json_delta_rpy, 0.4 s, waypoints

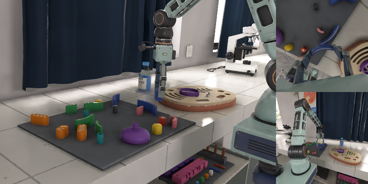R 470 35 115, -1 1 -100, 73 -68 -1, 87. Base. Camera -204 952 400, 63 -73 -25, -75 -66 5

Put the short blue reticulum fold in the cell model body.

{"arm": {"position": {"x": 32.2, "y": -143.6, "z": -2.1}, "rotation": {"roll": -0.6, "pitch": -0.3, "yaw": 16.0}, "grip": 0.56}, "base": {"forward": -0.2, "left": 0.1, "turn_left": 0.0}}
